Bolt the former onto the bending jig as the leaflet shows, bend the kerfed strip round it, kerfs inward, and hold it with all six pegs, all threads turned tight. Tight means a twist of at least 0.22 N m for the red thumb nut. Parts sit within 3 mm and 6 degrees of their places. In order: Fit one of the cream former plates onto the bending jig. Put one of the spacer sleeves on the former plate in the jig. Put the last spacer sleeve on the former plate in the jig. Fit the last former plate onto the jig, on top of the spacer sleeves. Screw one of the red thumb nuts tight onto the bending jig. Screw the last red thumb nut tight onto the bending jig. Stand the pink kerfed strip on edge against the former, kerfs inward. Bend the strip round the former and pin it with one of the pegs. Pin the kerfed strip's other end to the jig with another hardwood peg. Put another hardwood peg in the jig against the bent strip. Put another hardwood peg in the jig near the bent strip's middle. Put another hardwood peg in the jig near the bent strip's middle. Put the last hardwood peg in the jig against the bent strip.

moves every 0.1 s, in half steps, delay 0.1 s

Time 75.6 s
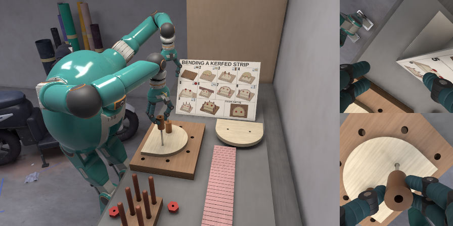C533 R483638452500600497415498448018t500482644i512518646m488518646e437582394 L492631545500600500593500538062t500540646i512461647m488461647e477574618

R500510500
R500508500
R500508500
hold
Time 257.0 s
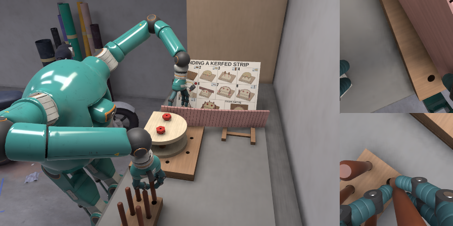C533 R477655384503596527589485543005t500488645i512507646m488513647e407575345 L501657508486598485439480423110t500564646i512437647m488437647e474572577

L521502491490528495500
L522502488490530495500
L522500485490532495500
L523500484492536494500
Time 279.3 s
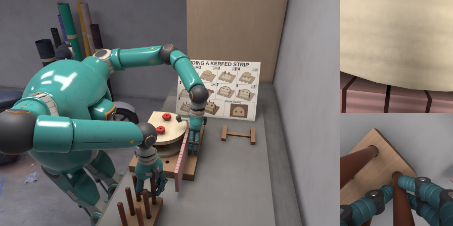C533 R477663383500600500580500560004t500489645i512510646m488512646e417573350 L516671454491600503514499599110t500564645i512437646m488437646e494594520

hold
hold
hold
hold
R500486500 L511496509500490500500e500490503
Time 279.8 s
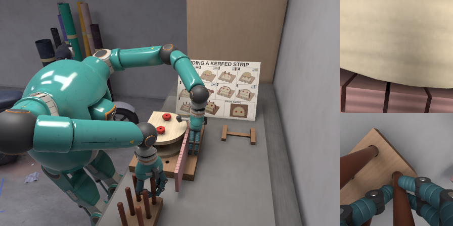C533 R477663383500600500580500560004t500489645i512510646m488512646e417573350 L516671454491600503514499599110t500564645i512437646m488437646e494594520

R500470500 L525492518501476499500
R503456500 L539488529503462497500
R507452499500496500500 L546490542504452499500
R530466499500488500500 L551492551506446497500
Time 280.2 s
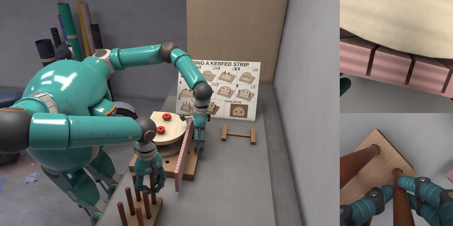C533 R478657383501600500580500560004t500489645i512510646m488512646e415572350 L521669458492600502497497600110t500564645i512437646m488437646e494593522

R552488500500480503500 L551494554506444497500
R569500498501474504500e561504530 L549498558506444497500e501496527
R579502499504470504500e568508534 L546500564506444497500e501494527
R580502509503468503500 L543500566506442500500e501496527
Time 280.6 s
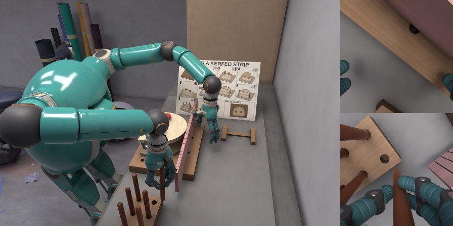C533 R488653383499600500571501570004t500489645i512510646m488512646e422572353 L532668470492600503456494590110t500564645i512437646m488437646e495592527

R576504525500468503500 L539502568506442500500e501500527
R560506540500472503500 L535506572506444500500e501504533
R544504546501478501500t500510496i500494498m500489496 L532506572506444500500e499502531
R527506540501484501500 L525514573506446503500
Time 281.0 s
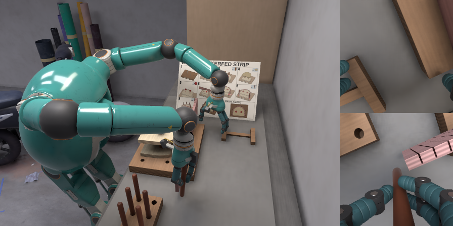C533 R504654388496600501553501585004t500489645i512510646m488512646e437575363 L541668484491600503422491562110t500564645i512437646m488437646e495592534

R519502529500490500500 L519512567504452502500
R509500516 L513510554504462502500
L506510538503472500500
R500502500 L504506518
